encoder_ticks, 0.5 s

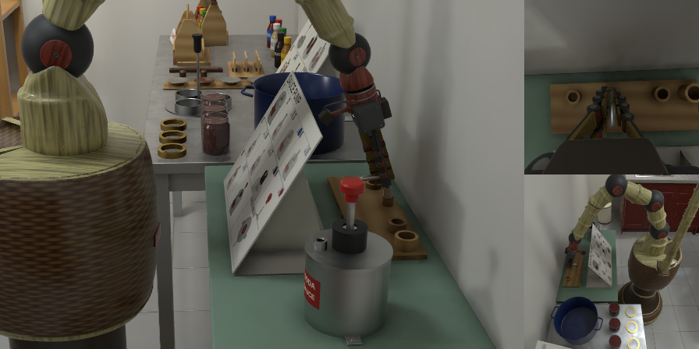R joints -13 23 32 92 -7 14 12, 659 139 880, 31 4 -95, 13 -99 0, 10. Torso joints 242. Camera 462 -1364 1510, -4 92 -39, 100 4 1
1898,2309,2416,3098,1967,2208,2188,10,242

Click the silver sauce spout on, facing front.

1955,2268,2386,3115,2051,2267,2055,0,242
